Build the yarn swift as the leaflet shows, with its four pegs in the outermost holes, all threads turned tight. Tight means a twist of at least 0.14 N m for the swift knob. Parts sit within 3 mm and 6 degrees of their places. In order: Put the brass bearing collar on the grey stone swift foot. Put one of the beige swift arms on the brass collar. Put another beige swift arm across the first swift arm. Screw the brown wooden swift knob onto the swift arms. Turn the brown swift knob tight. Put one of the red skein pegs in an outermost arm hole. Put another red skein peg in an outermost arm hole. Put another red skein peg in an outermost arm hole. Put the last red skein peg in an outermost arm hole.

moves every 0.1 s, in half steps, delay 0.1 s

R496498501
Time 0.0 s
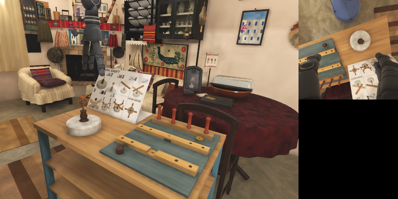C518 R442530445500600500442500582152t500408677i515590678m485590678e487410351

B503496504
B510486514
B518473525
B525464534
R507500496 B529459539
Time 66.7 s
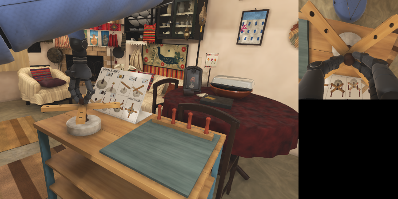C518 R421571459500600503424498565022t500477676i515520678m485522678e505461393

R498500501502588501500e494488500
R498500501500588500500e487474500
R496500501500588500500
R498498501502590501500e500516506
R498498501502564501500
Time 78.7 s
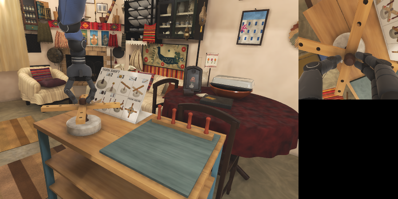C518 R421572459501600501586499552038t500469677i515529678m485529678e462410387

hold
hold
hold
hold
R497498497
hold
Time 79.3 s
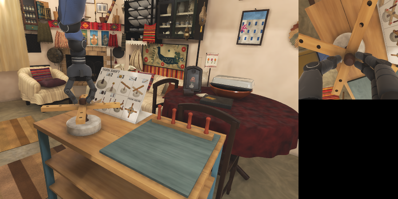C518 R421572459501600500585499552038t500469677i515529678m485529678e462410387

hold
Rt500501500
R496498499500502500500t500505500i500495500m500495500
R496498499500504500500
R498498499500506500500t500505500i500495500
R498498501500506500500t500505500i500501500m500501500
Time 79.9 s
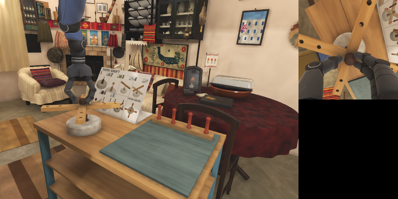C518 R421572459500600500587499549028t500475677i515525678m485526678e463410386

R496498499500506500500t500505500i500501500
R496498499501508498500t500505500
R498498501501520498500t500508497i500492498m500492498
R498498501500536500500t500516493i500484495m500485495
R499498502500562500500t500523489i500479493m500480493e524518505
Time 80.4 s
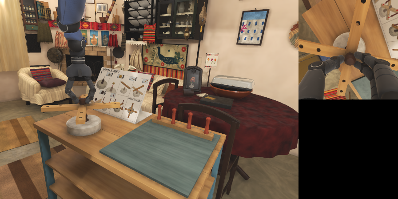C518 R420572459501600500594499535024t500479676i515525678m485525678e465412387

R499498502500586500500t500525488i500478492m500479493
R498496501500596500500
R499496502500598500500e536528507
R499496502501598498500
R500496500501598498500
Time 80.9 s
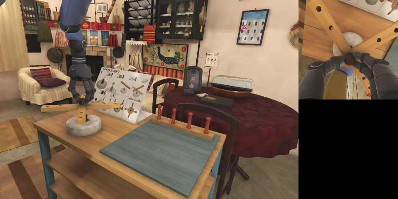C518 R420572460501600500587499450022t500479676i515523678m485524677e474419388

R500496500502598501500e536532505
R501496498502598501500
R499496498501600498500
R499496498500598500500e525532508
R499496498500600500500
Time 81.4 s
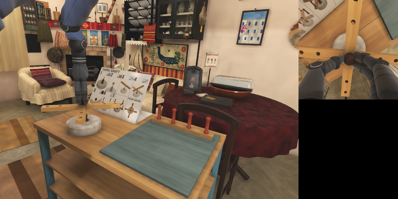C518 R421572461501600501504501400022t500478676i515523677m485523677e483427389

R499496496500600500500
R499496496500600500500e527534506
R499496498500596500500
R497496497500596500500
R497496495500598500500e522532504
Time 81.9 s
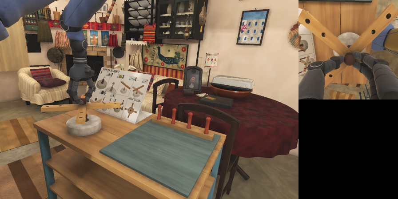C518 R422572460501600501428501430022t500478676i515523677m485523677e491436390

R497496497500600500500
R495496496500600500500e519530506
R495496496500598500500
R495496496500596500500
R495496496500596500500e517530505
